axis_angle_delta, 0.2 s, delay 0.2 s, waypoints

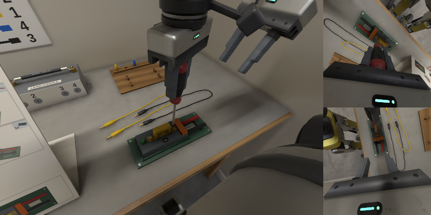R 269 -319 222, 3 47 -88, 100 -6 0, 44. L 288 -180 192, 0 0 -100, -38 93 0, 29. Base. Head -30 47. Camera 109 -40 374, 59 -34 -73, -50 -86 0

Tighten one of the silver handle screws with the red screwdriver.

right position: 0.0 0.0 0.0; rotation: 0.99 0.03 0.10 0.8
left position: -0.1 -0.1 -0.4; rotation: -0.01 0.00 -1.00 29.0; gripper: 0.0
base: 0.0 0.0 0.0
head: 0.3 -0.9
